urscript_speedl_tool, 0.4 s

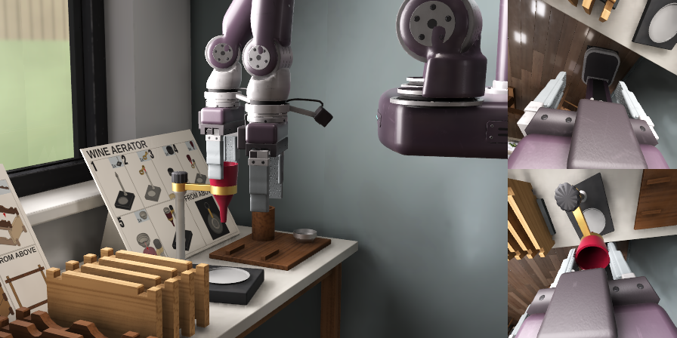R -57 237 1379, 1 100 0, 41 0 91, 56. L 22 241 1144, 0 100 0, 24 0 97, 94. Base. Camera 481, 0 17 99, 100 0 0

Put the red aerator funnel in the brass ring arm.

speedl(in_tool([0.000, 0.000, 0.001, -0.01, 0.01, 0.00]), a=5) # right
rq_move(49) # right
speedl(in_tool([0.000, 0.000, 0.000, 0.00, 0.00, 0.00]), a=5) # left
rq_move(0) # left
set_base([0.000, 0.000, 0.000])
